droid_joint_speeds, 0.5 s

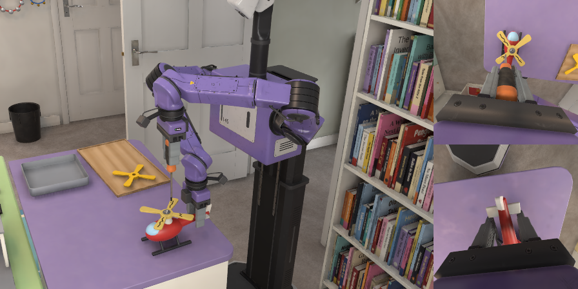R joints 109 -14 59 84 -44 -69 108, 387 136 52, -1 0 -100, 7 100 0, 44. L joints 136 35 59 96 -20 -106 -106, 489 155 310, -1 0 -100, -16 -99 0, 30. Torso joints 751. Base. Camera 1111 1177 939, -55 -71 -44, -81 59 4

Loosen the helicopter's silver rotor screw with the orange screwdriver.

[0.00, 0.00, 0.00, 0.00, 0.00, 0.00, 0.00, 0.86, -0.08, -0.06, 0.00, 0.05, -0.11, 0.15, 0.01, 0.78, 0.000, 0.000, 0.000, 0.000]
